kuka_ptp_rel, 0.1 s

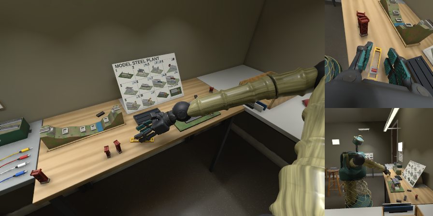R joints 122 61 42 131 108 13 -21, 613 -119 49, 30 75 -59, 93 -37 0, 43. Torso joints 532. Base. Head -22 38. Camera 131 -33 573, 73 -30 -61, -38 -93 0

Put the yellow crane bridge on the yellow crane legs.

PTP_REL {A1 -0.15, A2 -0.24, A3 -0.15, A4 -0.09, A5 -0.23, A6 -0.32, A7 0.15}
